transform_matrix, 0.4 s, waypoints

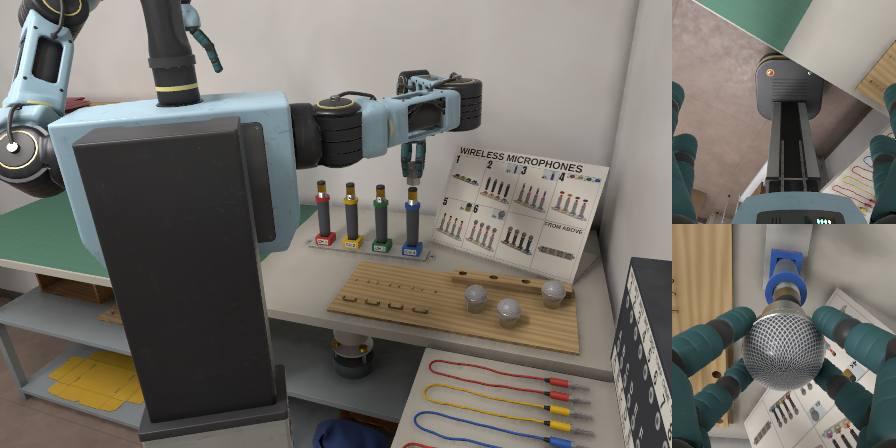R 494 -493 1038, 0 1 -100, 92 -39 0, 31, tips 19 -24 130, 19 24 131, -19 24 131, -19 -25 131. L 483 39 1338, 0 0 -100, 0 -100 0, 112, tips 19 66 131, 19 -66 131, -19 -66 131, -19 66 131. Base. Camera -713 -133 1441, 91 -11 -40, -14 -99 -6
right matrix: 0.387 0.922 0.002 0.494 0.922 -0.387 0.006 -0.493 0.006 0.000 -1.000 1.038; gripper: 0.031; thumb: 0.019 -0.024 0.130; index: 0.019 0.024 0.131; middle: -0.019 0.024 0.131; ring: -0.019 -0.025 0.131
left matrix: 1.000 0.000 -0.002 0.483 0.000 -1.000 0.002 0.039 -0.002 -0.002 -1.000 1.338; gripper: 0.112; thumb: 0.019 0.066 0.131; index: 0.019 -0.066 0.131; middle: -0.019 -0.066 0.131; ring: -0.019 0.066 0.131
base: 0.000 0.000 0.000

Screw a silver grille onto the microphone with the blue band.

right matrix: 0.375 0.927 0.009 0.497 0.927 -0.375 0.007 -0.492 0.010 0.005 -1.000 1.035; gripper: 0.017; thumb: 0.019 -0.014 0.128; index: 0.019 0.008 0.125; middle: -0.019 0.008 0.126; ring: -0.019 -0.008 0.125
left matrix: 1.000 0.000 -0.001 0.482 0.000 -1.000 0.001 0.038 -0.001 -0.001 -1.000 1.338
